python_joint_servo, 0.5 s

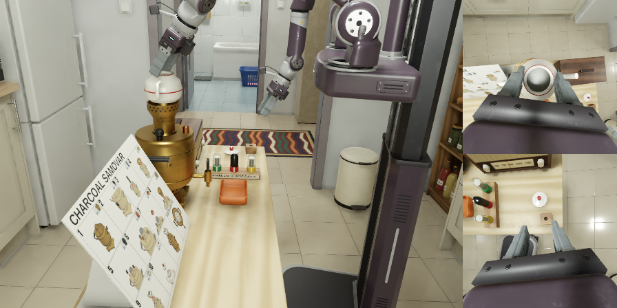R joints 31 5 96 76 126 29 3, 342 -259 185, 47 17 -87, 35 -94 0, 46. L joints 4 39 -12 118 62 5 112, 566 209 415, 54 -4 -84, -5 -100 2, 61. Torso joints 853. Base. Camera 122 1208 608, 21 -90 -38, -97 -24 2
right.servo_j([0.547, 0.090, 1.682, 1.335, 2.197, 0.501, 0.051])
right.gripper.move(0.046)
left.servo_j([0.075, 0.674, -0.202, 2.060, 1.086, 0.090, 1.961])
left.gripper.move(0.061)
torso.move(0.853)
base.move(0.000, 0.000, 0.000)

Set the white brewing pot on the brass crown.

right.servo_j([0.547, 0.092, 1.681, 1.334, 2.196, 0.501, 0.052])
left.servo_j([0.077, 0.678, -0.190, 2.053, 1.164, 0.093, 1.872])
left.gripper.move(0.051)
